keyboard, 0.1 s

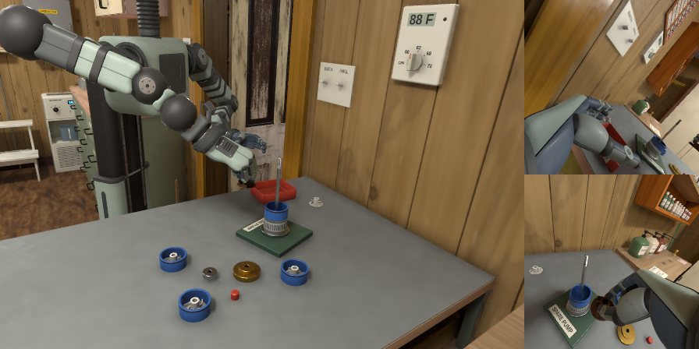R -23 291 713, 23 86 45, 89 0 -45, 4, tips 12 27 104, 13 51 105, 5 37 57, -8 35 51. L -26 337 1111, 8 3 -100, -100 1 -8, 80, tips 12 7 104, 18 -86 105, 3 -85 105, -10 -86 102. Base. Camera 470, 2 37 93, 100 -4 0

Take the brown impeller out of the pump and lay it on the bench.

R> a9 f21 s5 e2 x4 L> x1
